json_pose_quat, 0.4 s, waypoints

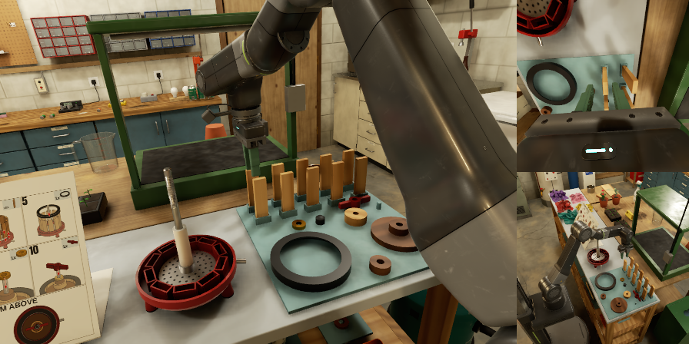R 667 105 172, 0 -3 -100, 100 5 0, 34. Base. Camera -14 273 471, 88 -24 -41, -29 -96 -7
{"arm": {"position": [0.667, 0.105, 0.172], "rotation": [0.008, 0.691, 0.723, -0.011], "gripper": 0.034}, "base": [0.000, 0.000, 0.000]}

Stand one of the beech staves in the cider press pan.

{"arm": {"position": [0.671, 0.089, 0.170], "rotation": [0.000, 0.700, 0.715, 0.000]}}
